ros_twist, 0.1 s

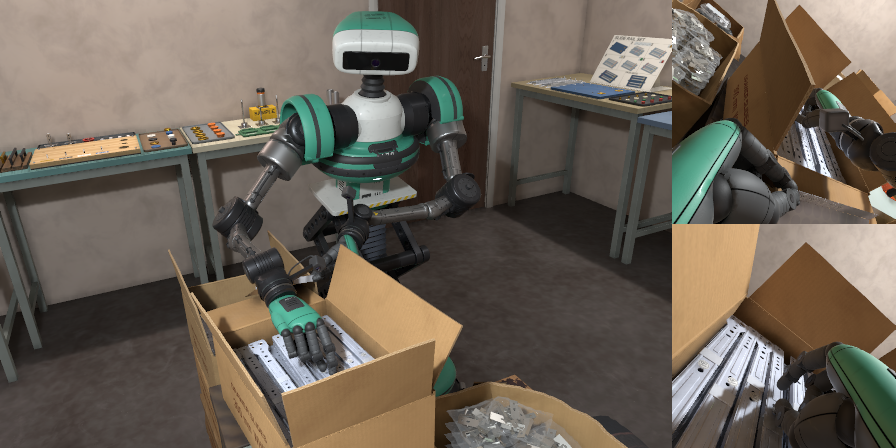R 663 -455 875, 46 3 -89, 89 5 46, 0, tips 17 55 117, 21 82 126, 6 44 74, -10 40 65, -21 39 60. L 446 -360 924, 15 -97 -21, -98 -18 11, 0, tips 16 -43 124, 17 -52 126, 7 -45 63, -10 -43 56, -22 -42 51. Base. Camera 1391 -743 1483, -83 38 -40, 44 90 -5

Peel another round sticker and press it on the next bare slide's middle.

right_twist: {linear: {x: 0.000, y: 0.000, z: 0.000}, angular: {x: 0.00, y: 0.00, z: 0.00}}
right_gripper: {position: 0.000}
right_thumb: {thumb_x: 0.001, thumb_y: 0.012, thumb_z: -0.002}
right_index: {index_x: 0.000, index_y: 0.000, index_z: 0.000}
right_middle: {middle_x: 0.000, middle_y: 0.000, middle_z: 0.000}
right_ring: {ring_x: 0.000, ring_y: 0.000, ring_z: 0.000}
right_little: {little_x: 0.000, little_y: 0.000, little_z: 0.000}
left_twist: {linear: {x: 0.000, y: 0.000, z: 0.000}, angular: {x: 0.00, y: 0.00, z: 0.00}}
left_gripper: {position: 0.000}
left_thumb: {thumb_x: 0.000, thumb_y: 0.000, thumb_z: 0.000}
left_index: {index_x: 0.000, index_y: 0.000, index_z: 0.000}
left_middle: {middle_x: 0.000, middle_y: 0.000, middle_z: 0.000}
left_ring: {ring_x: 0.000, ring_y: 0.000, ring_z: 0.000}
left_little: {little_x: 0.000, little_y: 0.000, little_z: 0.000}
cmd_vel: {linear: {x: 0.000, y: 0.000}, angular: {z: 0.00}}
